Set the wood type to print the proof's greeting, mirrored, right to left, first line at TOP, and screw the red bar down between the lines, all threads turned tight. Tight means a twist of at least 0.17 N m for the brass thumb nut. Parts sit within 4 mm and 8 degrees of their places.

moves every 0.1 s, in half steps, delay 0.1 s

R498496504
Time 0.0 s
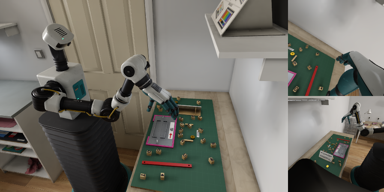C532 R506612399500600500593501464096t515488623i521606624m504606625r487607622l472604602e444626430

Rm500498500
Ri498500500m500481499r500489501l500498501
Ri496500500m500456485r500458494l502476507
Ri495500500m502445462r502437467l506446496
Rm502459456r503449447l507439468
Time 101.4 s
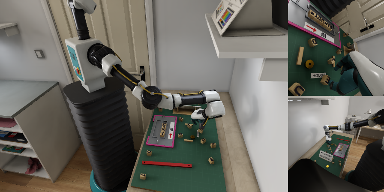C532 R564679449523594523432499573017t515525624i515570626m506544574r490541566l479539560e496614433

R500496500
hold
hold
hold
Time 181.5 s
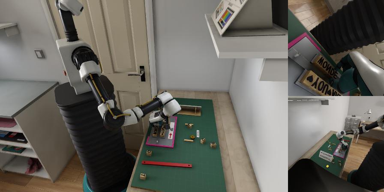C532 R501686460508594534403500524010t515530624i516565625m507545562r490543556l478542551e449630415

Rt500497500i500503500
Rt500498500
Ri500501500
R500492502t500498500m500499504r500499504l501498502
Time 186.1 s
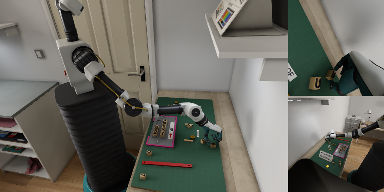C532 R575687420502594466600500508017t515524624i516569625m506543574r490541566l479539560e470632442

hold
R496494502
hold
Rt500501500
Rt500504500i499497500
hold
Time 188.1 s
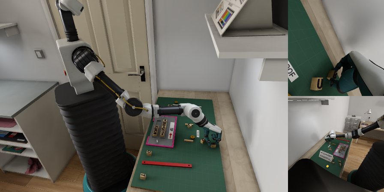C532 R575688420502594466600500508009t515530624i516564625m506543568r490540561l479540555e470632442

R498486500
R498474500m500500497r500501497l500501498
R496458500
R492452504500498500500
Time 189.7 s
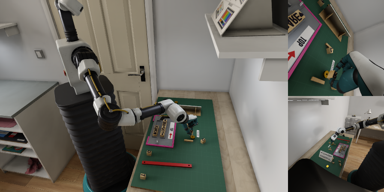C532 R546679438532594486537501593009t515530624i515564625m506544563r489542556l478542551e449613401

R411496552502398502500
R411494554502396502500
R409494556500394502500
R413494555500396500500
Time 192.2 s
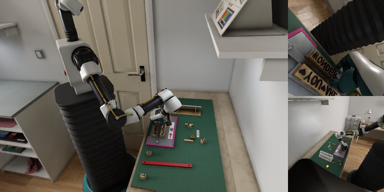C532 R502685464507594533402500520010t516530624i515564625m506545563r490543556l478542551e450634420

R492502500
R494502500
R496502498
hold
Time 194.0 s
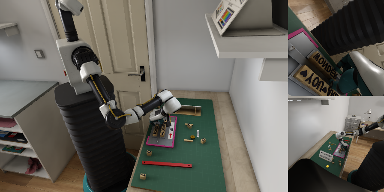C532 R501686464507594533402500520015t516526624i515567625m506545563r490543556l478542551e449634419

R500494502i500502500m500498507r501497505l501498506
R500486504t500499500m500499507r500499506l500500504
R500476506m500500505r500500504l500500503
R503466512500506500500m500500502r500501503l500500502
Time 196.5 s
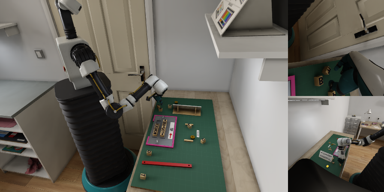C532 R508679518530594517449500586017t515525624i516570625m507544574r490540566l479539560e439647459

hold
hold
hold
hold
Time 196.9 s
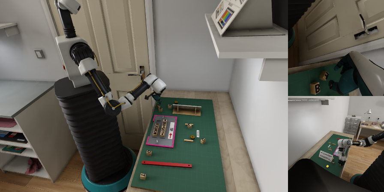C532 R508679519529594518449500586017t515525624i516570625m507544574r490540566l479539560e437645460

hold
hold
hold
hold
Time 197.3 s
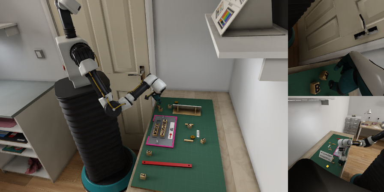C532 R507679521530594518449500586017t515525624i516570625m507544574r490540566l479539560e437646462

hold
hold
R498506502500498500500
R498516502500496500500
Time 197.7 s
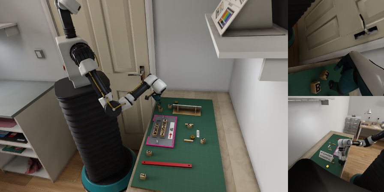C532 R507679520529594518449500586017t515525624i516570625m506544574r490540566l479539560e437646461

R500524500498494500500
R500528498498494500500
R500530498
R498528498
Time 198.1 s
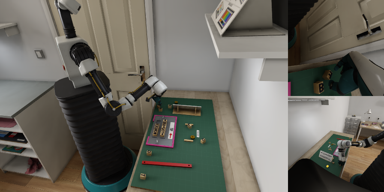C532 R507684520529594518446500584017t515525624i516570625m506544574r490540566l479539560e437647463

R498518500
hold
hold
hold
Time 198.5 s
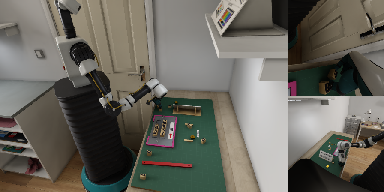C532 R507688519528594518446500584017t515525624i516570625m507544574r490540566l479539560e436647464

Rt500504500i500497500
hold
Ri500497500
Rt499503500i499496500
Rt500503500
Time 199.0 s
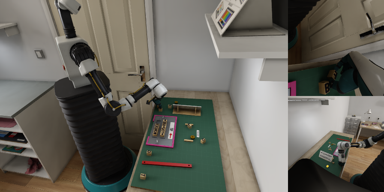C532 R507688519529594518446500584012t515528624i516567625m507544574r490540566l479539560e436647464

Ri500496500
Ri501497499
Rt500507498i501493498m500500498r500500498l500501498
Rt501511497i502490497m500500497r500500497l501500497
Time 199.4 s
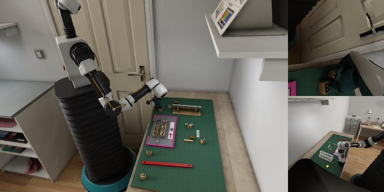C532 R507688519529594518446500584011t515529624i515565625m507544574r490540566l479539560e436647464

Rm500500497l501501497
Rt501511497i501489497m500500497r500500497l501501497
Rm500500497r500500497
Rm500500497l500500498
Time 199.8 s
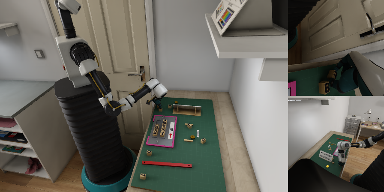C532 R507688519529594518446500584009t515530624i516565625m507544571r490540562l479540556e436647464

Rm500500497r500500497l500500498
hold
Rm500500497r500501497l500501498
R498490502
R498478502m500500497l500501498
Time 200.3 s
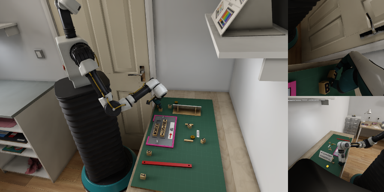C532 R507688519529594518446500584009t515530624i515564625m507544566r490541558l479540553e436647464

R498464500r499501499
R498454500500502500500
R498458492500510500500m500501499r500501499
R497470484500522500500
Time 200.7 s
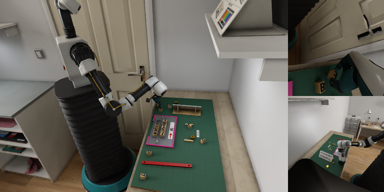C532 R507682519529594518446500584009t515530624i515564625m507544564r490542557l478541551e437646462

R494486470500540500500
R493492458502560500500
R491496446502576500500
R490496438500590498500
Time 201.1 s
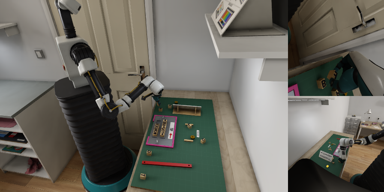C532 R507679514532594511468500595009t515530624i515564625m507545563r490542556l478541551e433644451

R490496434500596498500
R490496434502600498500
R494496432502602500500
R496496430500604500500
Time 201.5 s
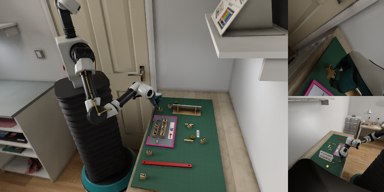C532 R506679500532594491528500596009t515530624i515564625m507545563r490542556l478541551e418640439

R498498428498604500500
R498498428498604500500
R498500428498602500500
R498500428498600500500
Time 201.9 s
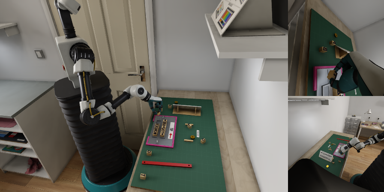C532 R504678486519594473582499557009t515530624i515564625m507545563r490542556l478541551e408645444

R498500434498590500500
R499498446498576500500
R500498460498558502500
R498500474498538502500
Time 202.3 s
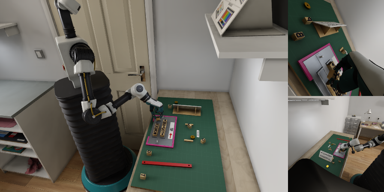C532 R503678473502594467600499501009t515530624i515564625m507545563r490542556l478541551e409649452

R499498486498522502500
hold
hold
R500498502498500500500
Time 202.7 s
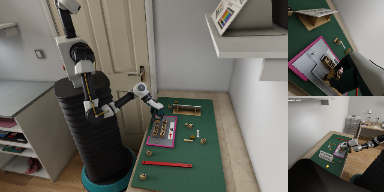C532 R503678469494594467598500483009t515530624i515564625m507545563r490542556l478541551e411649454

hold
hold
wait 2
R500500504
R500502506
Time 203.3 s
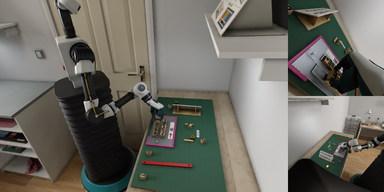C532 R503678468494594466598500483009t515530624i515564625m507545563r490542556l478541551e411650454

R500504508
R500506508
R498512504
R498518502
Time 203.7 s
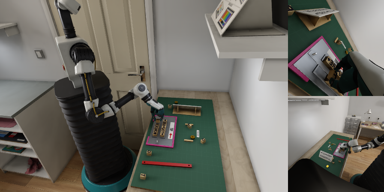C532 R503680469494594467598500483009t515530624i515564625m507545563r490542556l478541551e411650456

R498524500
R500524502
R500518502
R500508502
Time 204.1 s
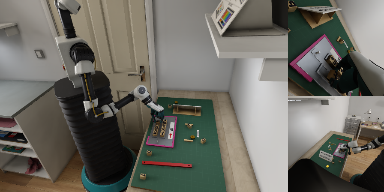C532 R503684469494594466598500483009t515530624i515564625m507545563r490542556l478541551e410651457

R496502502
R492500502
R494502502
R496504500
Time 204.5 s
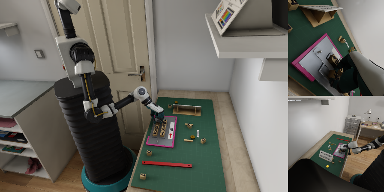C532 R502686469494594466598500483009t515530624i515565625m507545563r490542556l478541551e409651457

R498504498
hold
hold
hold
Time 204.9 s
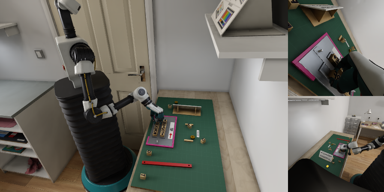C532 R502686469495594467598499483009t515531624i515565625m507545563r490542556l478541551e408651457

Rt500505499i501494499
Rt500501500i500500501
Rt500498500i500502500
Rt500496500i500503500
R500498500i500502499
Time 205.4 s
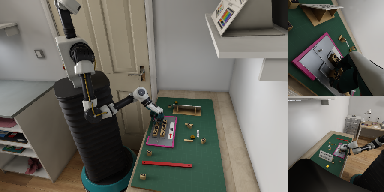C532 R502686469494594467598500483011t515530624i515567626m507545563r490542556l478541551e408651457

hold
Rt500498500m500499504r500499502l500499502
Rt500498500m500499507r500497503l501497503
R500492504m500498507r500499506l500498505
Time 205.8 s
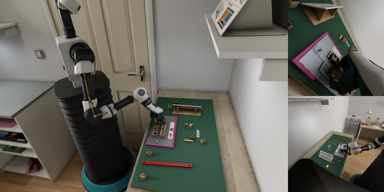C532 R502687469494594466598500483015t515527624i515569625m507545564r490542557l478541551e408651457

R500484506t500498500m499500506r500499504l500499503
R502474506m499500504r500500503l500500502
R502466504r500500502l501500502
R514468495500496500500m500500502r500500502
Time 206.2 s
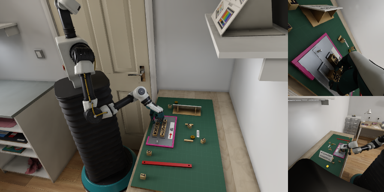C532 R502684469494594466598500483017t515524624i515569625m506543572r490540562l478539556e409651457

R529476482500490500500r500500502
R554486465500480500500r500500502l500500502
R579492447500472500500
R600496436500466500500r500500502
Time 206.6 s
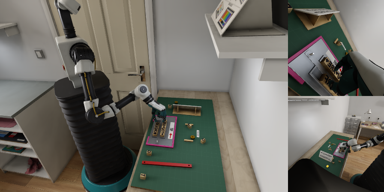C532 R507680466497594466599500489017t515524624i515569625m506543573r491540565l479539558e414647449

R610496429500462500500l500500501
R616496425500460500500
R615496423500458498500
R615496423500460498500
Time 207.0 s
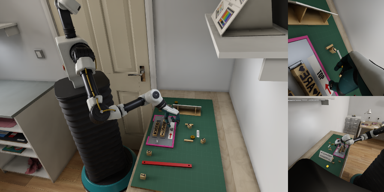C532 R528680452504594466599501513017t515524624i515569625m506543574r491540566l479539560e428633433

R612496425500460498500
R606496429500464498500
R594496436500466498500
R579498447500472498500
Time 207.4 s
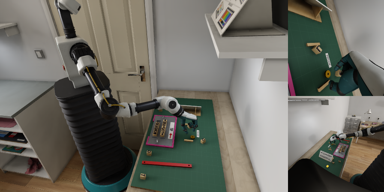C532 R550680437512594469593501538017t515524624i515569625m506543574r491540566l479539560e443627436

R558498462500478498500
R535498480498486498500
hold
hold
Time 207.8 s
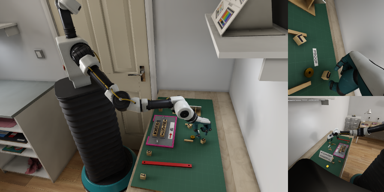C532 R563680429517594471586500552017t515524624i515569625m506543574r491540566l479539560e457623444

R496494502500500500500
hold
hold
hold
